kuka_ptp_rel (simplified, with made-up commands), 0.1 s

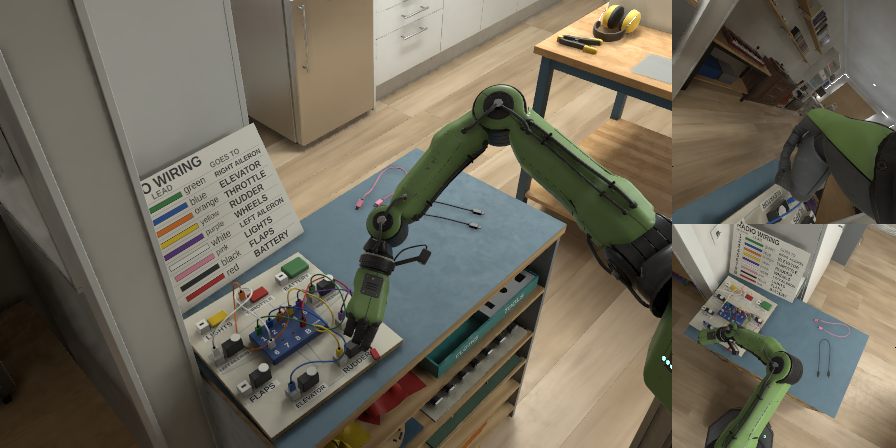R joints -29 113 104 25 72, 501 -328 1024, 33 11 -94, 50 82 27, 0, tips 18 40 106, 20 51 107, 7 45 63, -10 42 57. Torso joints 687. Base. Camera 764 335 1941, -24 -71 -66, -93 36 -4

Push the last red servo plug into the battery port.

PTP_REL {A1 0.18, A2 -0.21, A3 0.12, A4 -0.01, A5 -0.10}
